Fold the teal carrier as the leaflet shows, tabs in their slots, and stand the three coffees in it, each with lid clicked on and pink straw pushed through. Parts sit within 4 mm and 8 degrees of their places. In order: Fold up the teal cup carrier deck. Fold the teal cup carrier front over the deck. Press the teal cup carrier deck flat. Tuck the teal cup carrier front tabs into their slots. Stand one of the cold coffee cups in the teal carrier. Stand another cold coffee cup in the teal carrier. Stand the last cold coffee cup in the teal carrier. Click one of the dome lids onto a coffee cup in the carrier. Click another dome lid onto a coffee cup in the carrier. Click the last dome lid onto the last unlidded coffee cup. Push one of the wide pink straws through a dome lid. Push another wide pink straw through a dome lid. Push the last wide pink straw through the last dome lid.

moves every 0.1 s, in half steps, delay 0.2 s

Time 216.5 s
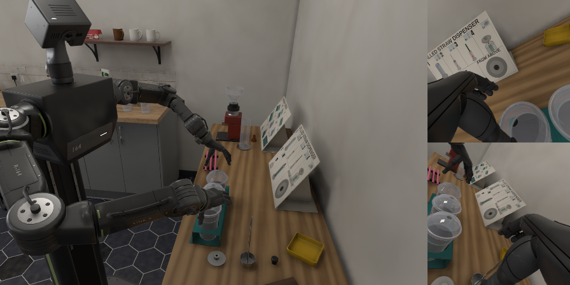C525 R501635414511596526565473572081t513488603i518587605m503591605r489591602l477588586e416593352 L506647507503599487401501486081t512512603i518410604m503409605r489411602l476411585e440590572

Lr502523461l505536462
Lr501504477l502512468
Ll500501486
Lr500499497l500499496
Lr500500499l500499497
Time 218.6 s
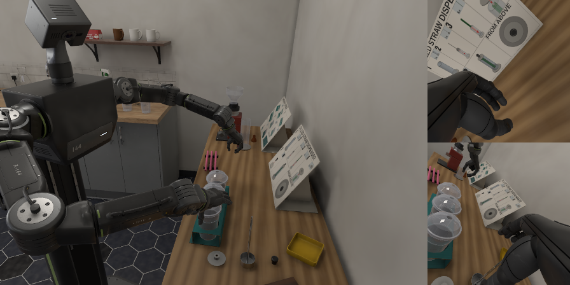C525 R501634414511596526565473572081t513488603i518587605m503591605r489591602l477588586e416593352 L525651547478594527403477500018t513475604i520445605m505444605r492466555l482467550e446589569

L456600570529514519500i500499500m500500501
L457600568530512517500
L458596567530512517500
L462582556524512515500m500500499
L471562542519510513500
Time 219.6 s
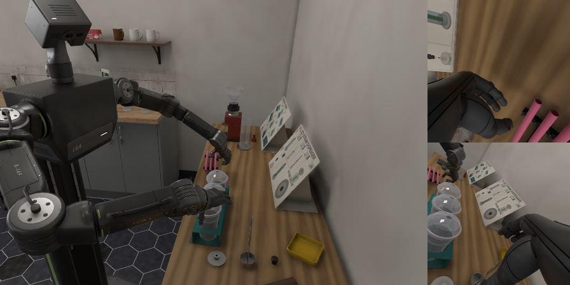C525 R501635414511596526565473572081t513488603i518587605m503591605r489591602l477588586e416593352 L512683574465572560411454503018t513476605i520446605m505445605r492466556l482467550e444601565

L494506499
L487516501501500498500
L478534501
L471544502
L468548503
L471544502
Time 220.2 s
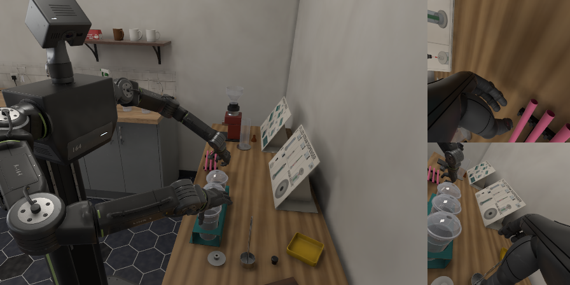C525 R501635414511596526565473572081t513488603i518587605m503591605r489591602l477588586e416593352 L511686574465572560411455503018t513476605i520446605m505445605r492466556l482467550e444602564

L478534499
L487522501
L492510499
hold
hold
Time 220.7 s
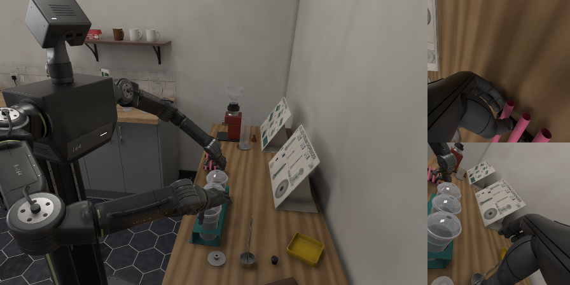C525 R501634414511596526565473572081t513488603i518587605m503591605r489591602l477588586e416593352 L506694574466572560411455503018t513476605i520446605m505445605r492466556l482467550e442606563

hold
Lt500497500i500502500m500502500
Lt500495500i500504500m500504500
Lt500495500i500504500
Lt500495500i500504500m500504500
Lt500495500i500505500m500504500
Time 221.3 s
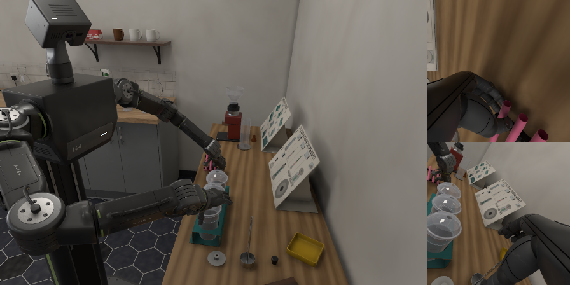C525 R501635414511596526565473572081t513488603i518587605m503591605r489591602l477588586e416593352 L505695574466572560411455503014t513474605i520447605m505447605r492466556l482467550e442607563

Lt499500500i500503500m500504500
Lt500496498i500501499m500500499r500500499l500500499
Lr500500498
Ll501500498
Lm500501500r500500498
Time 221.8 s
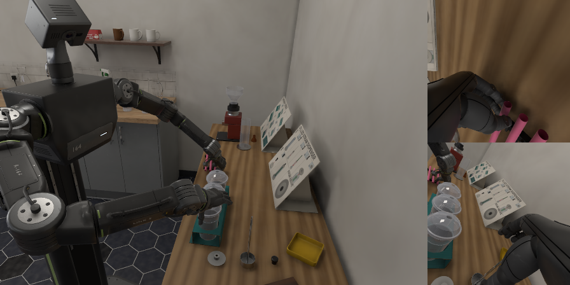C525 R501635414511596526565473572081t513488603i518587605m503591605r489591602l477588586e416593352 L505695574466572560411455503009t513472605i520451605m505451605r492466556l482467550e442607563

hold
hold
L496490500
L498480499
L498460499
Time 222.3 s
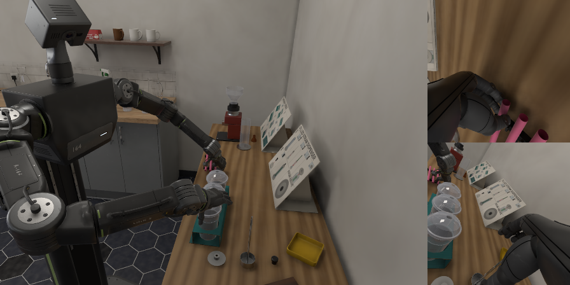C525 R501635414511596526565473572081t513488603i518587605m503591605r489591602l477588586e416593352 L505695574466572560411455503008t513470604i520450605m505449605r492466553l483467548e442607563

L503444497
L516426494499498497500
L531416490
L551412479494498493500
L570412465492498488500
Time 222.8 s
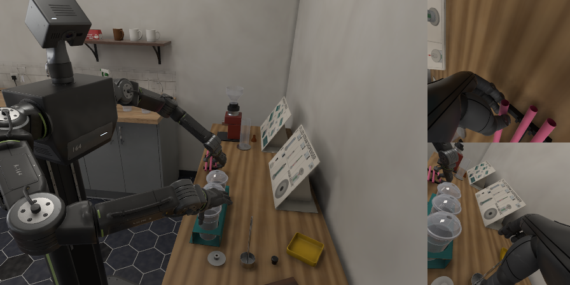C525 R501635414511596526565473572081t513488603i518587605m503591605r489591602l477588586e416593352 L506687574466572560411455503008t513470604i520450605m505449605r492466553l483467548e442601566

L585416452486498483500e531490485
L592420444484498478500
L596422440482498477500
L597422438483498475500
L594422436480498476500t501498500i499502500m500503499r500499499l500500499
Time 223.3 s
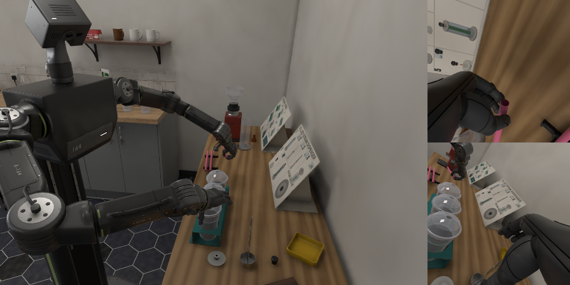C525 R501634414511596526565473572081t513488603i518587605m503591605r489591602l477588586e416593352 L521670567472579554407464505008t513470604i520450605m505449605r492466553l483467548e446597565

L586420438478500475500
L565416437472500479500
L544412434467502481500
L518406434460502487500
L501404433457502490500
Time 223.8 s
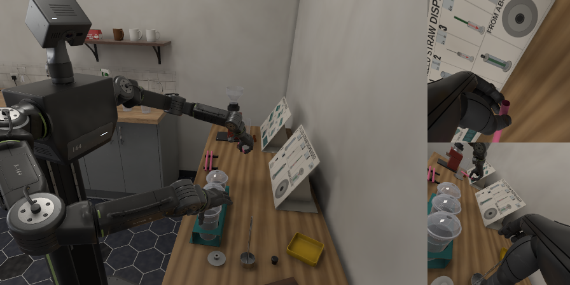C525 R501635414511596526565473572081t513488603i518587605m503591605r489591602l477588586e416593352 L541654553485590541402481508009t513471605i520450605m505450605r492466552l482467547e454598559

L492402433454502491500
L489402432451504492500
L489402432451504492500
L489404432450504493500
L489404432450504493500
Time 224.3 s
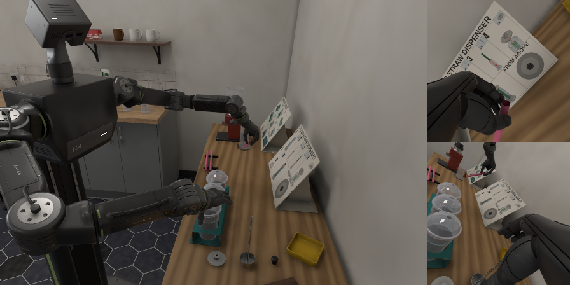C525 R501634414511596526565473572081t513488603i518587605m503591605r489591602l477588586e416593352 L544634538494599512401492513008t513471605i520450605m505450605r492465552l482467547e453593562

L489404432450504493500
L489404432451504492500e501492503
L489406430451504492500
L489406430449504491500
L489408430449504493500
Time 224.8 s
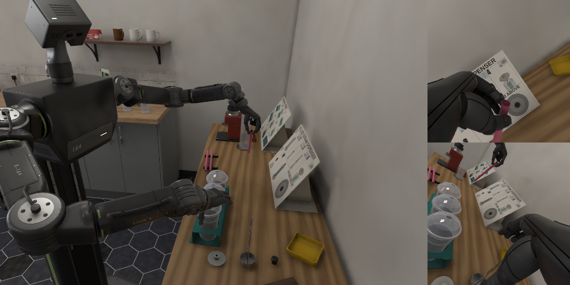C525 R501635414511596526565473572081t513488603i518587605m503591605r489591602l477588586e416593352 L543614523499597477402503517008t513471605i520450605m505450605r492465552l482467547e452591564

L481418428451506496500
L471434426454508500500
L451462422458512506500
L432488416462518512500
L415510410466522518500
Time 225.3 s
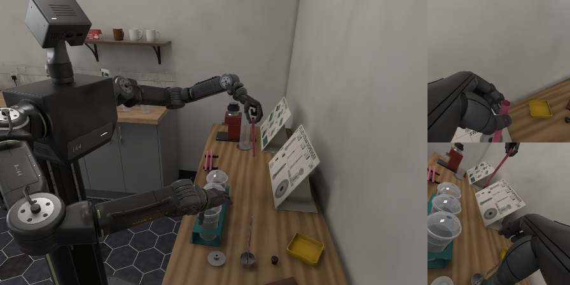C525 R501635414511596526565473572081t513488603i518587605m503591605r489591602l477588586e416593352 L540596507502583445402514517008t513471605i520450605m505450605r492465552l482467547e453592563

L406522406468524523500
L402530405468526523500
L400532406470528524500
L403532407470528524500
L409530414472526523500
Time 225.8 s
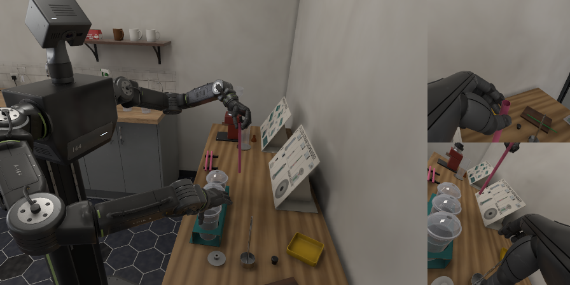C525 R501634414511596526565473572081t513488603i518587605m503591605r489591602l477588586e416593352 L524596487484566427404508528008t513471605i520450605m505450605r492465552l482467547e449599562

L424524429477520518500t499496499m500500499
L444518449484514512500
L467510470490508507500
hold
hold
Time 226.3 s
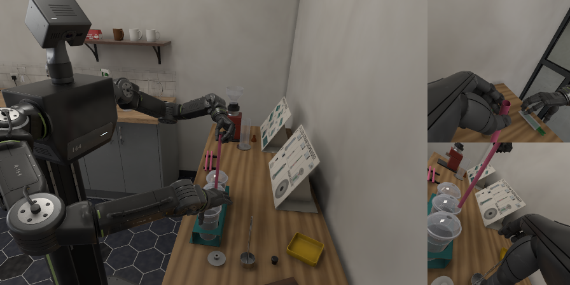C525 R501635414511596526565473572081t513488603i518587605m503591605r489591602l477588586e416593352 L506602471463548420410501543008t513471605i520450605m505449605r492465552l482467547e445610558

hold
hold
L497500501497500501500
L497502503494500504500
L499508506490502507500
L500512509487502510500t501497499m500502500
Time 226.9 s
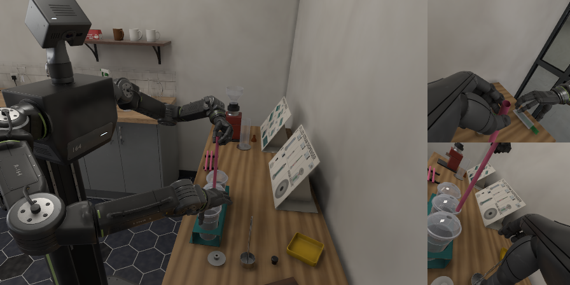C525 R501635414511596526565473572081t513488603i518587605m503591605r489591602l477588586e416593352 L505602469461546420410500544008t512470605i520450605m505449605r492465552l482467547e445611557

L501514512484502512500
L501514512483502514500
L500510509484502511500
L499508506490502509500
hold
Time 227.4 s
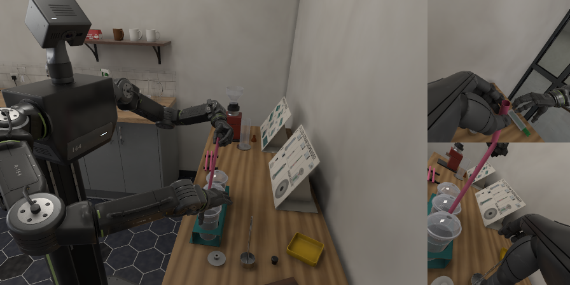C525 R501635414511596526565473572081t513488603i518587605m503591605r489591602l477588586e416593352 L505604471457535417411498545008t513471604i520450605m505449605r492465552l482467547e443615556

L497502501497500501500
hold
hold
hold
L496498498501498498500
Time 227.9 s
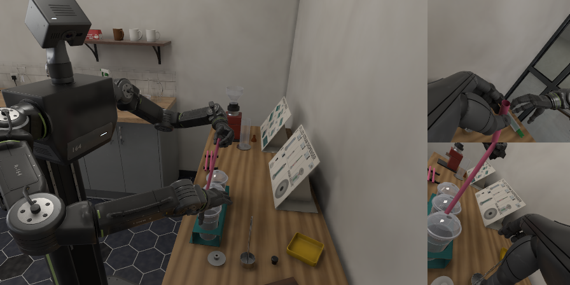C525 R501635414511596526565473572081t513488603i518587605m503591605r489591602l477588586e416593352 L505606472455529415411497546008t513471604i520450605m505449605r492465552l482467547e442617554

L496500500502498496500
L497502501503496493500
L497506503501496492500
L497508503501496492500
L497508501
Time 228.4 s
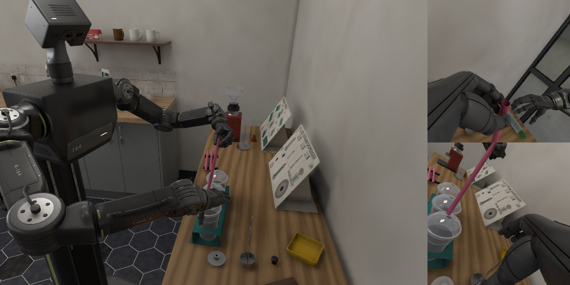C525 R501635414511596526565473572081t513488603i518587605m503591605r489591602l477588586e416593352 L506606472457531415411499545008t513471604i520450605m505449605r492465552l482467547e441617555

L496508500
L496506498
L498508499
L498508499
L497508501
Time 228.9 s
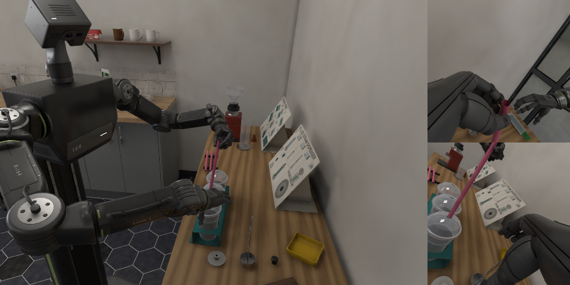C525 R501635414511596526565473572081t513488603i518587605m503591605r489591602l477588586e416593352 L506608472459532414410502543008t513471604i520450605m505449605r492465552l482467547e440618555

L496508500502500501500
L495506498503500499500
L492506492505500498500
L490504487508500497500
L490502483509500495500
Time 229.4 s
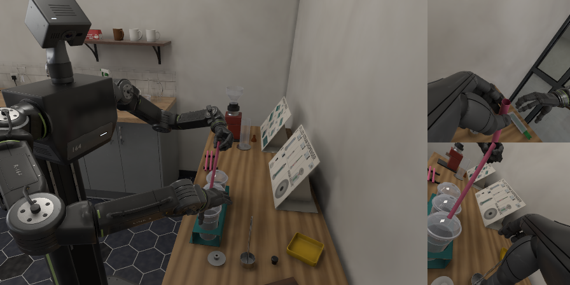C525 R501634414511596526565473572081t513488603i518587605m503591605r489591602l477588586e416593352 L506610473459533415410501543008t514470604i520450605m505449605r492465552l482467547e439618555

L489500484509500495500
L490498487
hold
hold
hold
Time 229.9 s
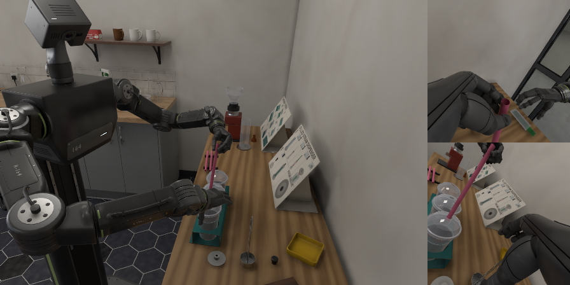C525 R501635414511596526565473572081t513488603i518587605m503591605r489591602l477588586e416593352 L504611470460538417410501544008t513470604i520450605m505449605r492465552l482467547e440617555

L495500496503500499500
L493500490505500498500
L489502484509500495500
L486502478512500492500
L482506470517500492500
L480506465519500491500
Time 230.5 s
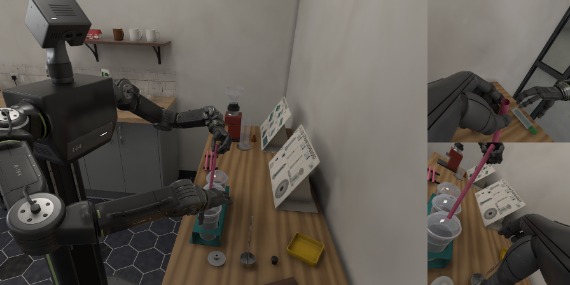C525 R501635414511596526565473572081t513488603i518587605m503591605r489591602l477588586e416593352 L503611468461542418410501544008t513470604i520450605m505449605r492465552l482467547e441617555

L479510463522500490500
L478514462522502490500
L476524461523502488500
L477534464520500489500
L481548470516500489500
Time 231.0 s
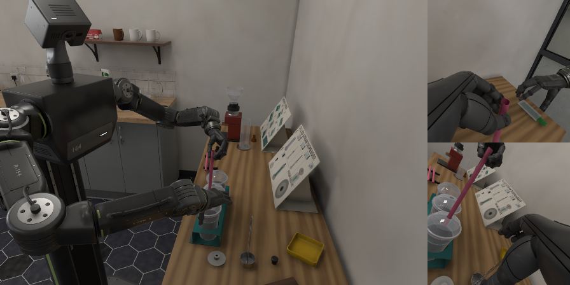C525 R501635414511596526565473572081t513488603i518587605m503591605r489591602l477588586e416593352 L500614461464556425410501544008t513470604i520450605m505449605r492465552l482467547e444614555

L487560479511500494500
L491572490
L495578496
L496582500501500498500
L496580500
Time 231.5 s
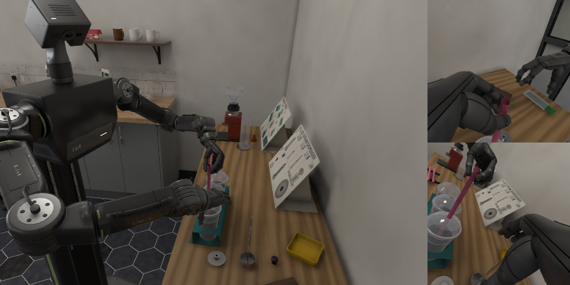C525 R501634414511596526565473572081t513488603i518587605m503591605r489591602l477588586e416593352 L497626456467564431411501545008t513470604i520450605m505449605r492465552l482467547e444616553

L497574501
L497566501
L497554501
L496542500
L498528499
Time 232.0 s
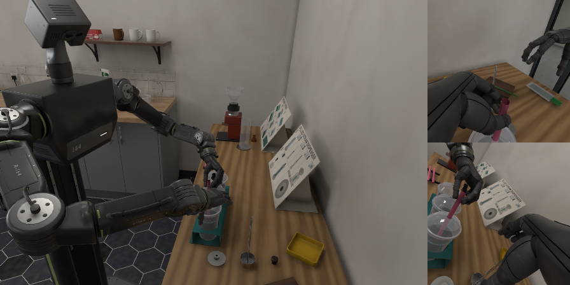C525 R501634414511596526565473572081t513488603i518587605m503591605r489591602l477588586e416593352 L497642456467565431411502545008t513470604i520450605m505449605r492465552l482467547e440621551

L498518499
hold
hold
hold
Lt499498500
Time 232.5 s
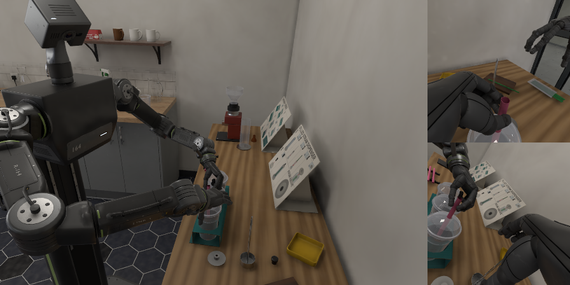C525 R501635414511596526565473572081t513488603i518587605m503591605r489591602l477588586e416593352 L497647456467565431411502545008t514471605i520451605m506449605r492465552l482467547e438623550

Lt500499500i500501500m500501500
Lt500501500i500499500m500499500
Lt500501500i500498500m500498500
Lt500502500i500497500m500498500
Lt500503500i500497500m500497500
Lt500504500i500497500r500500501l500500501
Lr500500502
Lt499502500l500500501
Li500499500l500500501
Lr500500501l500500501
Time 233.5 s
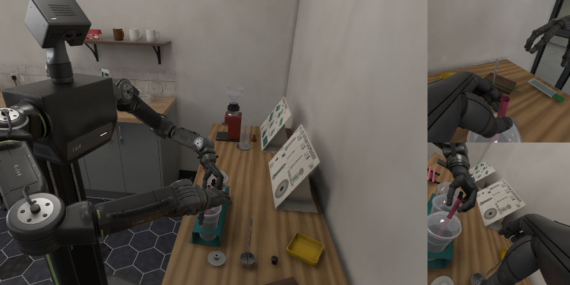C525 R501634414511596526565473572081t513488603i518587605m503591605r489591602l477588586e416593352 L497648456467565431411502545017t513475605i520446605m506445605r492466554l482467548e438623550

Ll500500501
Ll500500501
Lr500501501
L497498501
L500492504
L502482510
L508464521
L511450533
L516446553505498498500
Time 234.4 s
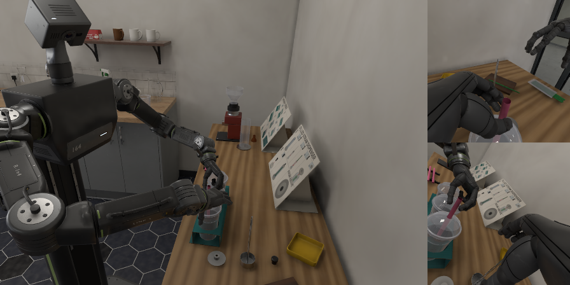C525 R501635414511596526565473572081t513488603i518587605m503591605r489591602l477588586e416593352 L498646457467565431411502545018t513476605i520445605m506445605r492466556l482467550e438623551

L517452571508498497500
L517470595513496495500
L518486613517496492500
L519498626519496491500
L519504631522496490500
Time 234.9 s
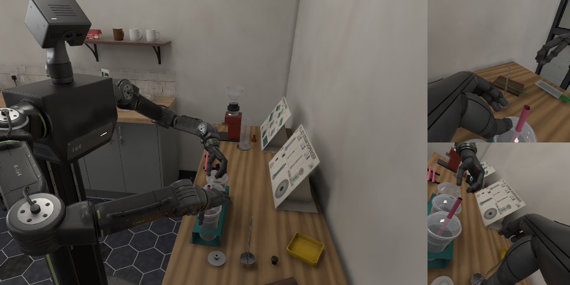C525 R501635414511596526565473572081t513488603i518587605m503591605r489591602l477588586e416593352 L502637471470569434410501543018t513476605i520445605m506445605r492467556l482467550e439614559

L518506633524496491500
L516508632524494491500
L516512632526494492500
L514518626526494490500
L512536617530492487500
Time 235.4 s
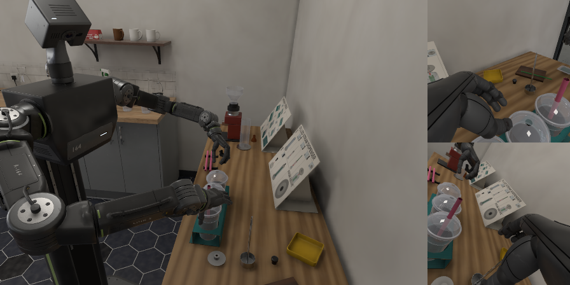C525 R501635414511596526565473572081t513488603i518587605m503591605r489591602l477588586e416593352 L507638499477580445408501540018t513476605i520445605m506445605r492467556l482467550e432601571

L508554606534490487500e472488514
L505576594538486484500e476494509
L503588587542486484500
L499592581542486484500
L498588580543486486500
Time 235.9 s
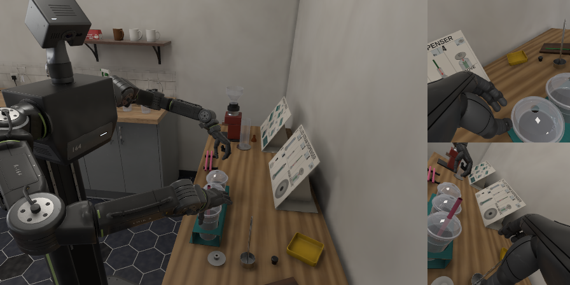C525 R501634414511596526565473572081t513488603i518587605m503591605r489591602l477588586e416593352 L510649523489592463406502534018t513476605i520445605m506445605r492467556l482467550e425597575

L493576576545488492500
L489562574546490499500
L486548571546492505500
L485540570546494509500
L483536569548494510500
